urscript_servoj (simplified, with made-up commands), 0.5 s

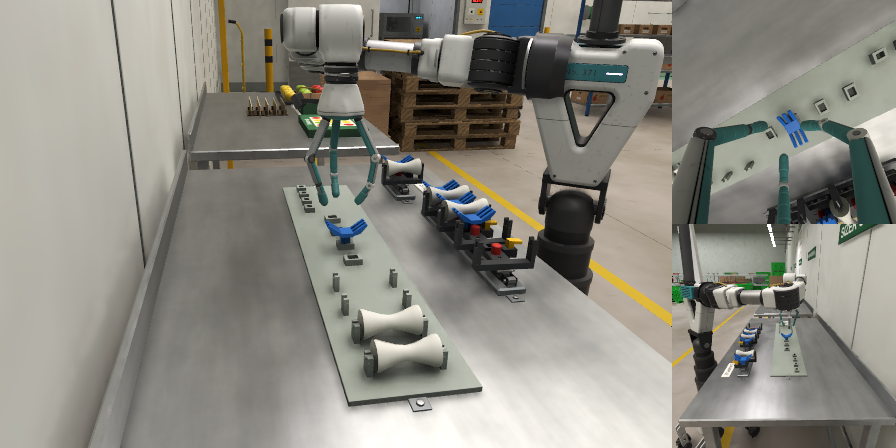R joints 109 83 -94 112 -85 95 51, 429 -373 119, 5 3 -100, -93 36 -4, 58, tips 0 -35 199, 30 17 200, -31 18 200. Torso joints 291. Base. Camera 1272 65 438, -82 -43 -37, -47 88 2
servoj([1.9071, 1.4445, -1.6428, 1.9545, -1.4761, 1.6621, 0.8853])
rq_move(171)
set_thumb([0.000, -0.035, 0.199])
set_index([0.030, 0.017, 0.200])
set_middle([-0.031, 0.018, 0.200])
set_torso([0.291])
set_base([0.000, 0.000, 0.0000])

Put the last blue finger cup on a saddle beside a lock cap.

servoj([1.8498, 1.4754, -1.6632, 2.0214, -1.5089, 1.5731, 0.9161])
set_base([0.000, 0.000, 0.0001])
